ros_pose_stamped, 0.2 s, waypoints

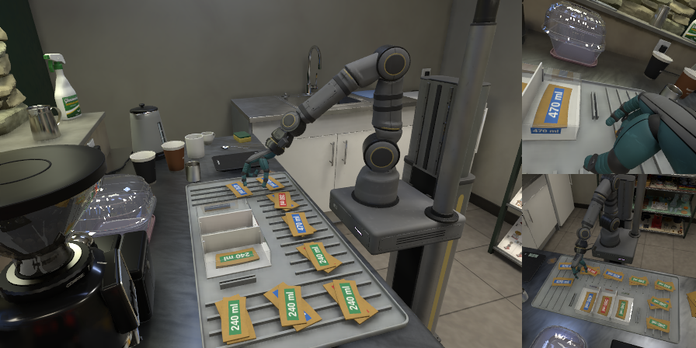R 452 -50 82, 19 35 -92, 86 -52 -2, 31, tips 13 9 105, 13 69 106, 5 37 62. Base. Camera 632 835 509, -20 -89 -40, -97 24 -3
pose: {position: {x: 0.4517, y: -0.0498, z: 0.0821}, orientation: {x: -0.853, y: -0.480, z: -0.172, w: 0.107}}
gripper: {position: 0.0311}
thumb: {thumb_x: 0.0126, thumb_y: 0.0092, thumb_z: 0.1045}
index: {index_x: 0.0127, index_y: 0.0692, index_z: 0.1056}
middle: {middle_x: 0.0053, middle_y: 0.0367, middle_z: 0.0620}
base: {forward: 0.0000, left: 0.0000, turn_left: 0.000}

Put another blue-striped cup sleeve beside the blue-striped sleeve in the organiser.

pose: {position: {x: 0.4320, y: -0.0841, z: 0.0744}, orientation: {x: -0.799, y: -0.566, z: -0.163, w: 0.124}}
gripper: {position: 0.0314}
thumb: {thumb_x: 0.0127, thumb_y: 0.0095, thumb_z: 0.1045}
index: {index_x: 0.0127, index_y: 0.0694, index_z: 0.1056}
middle: {middle_x: 0.0053, middle_y: 0.0364, middle_z: 0.0613}
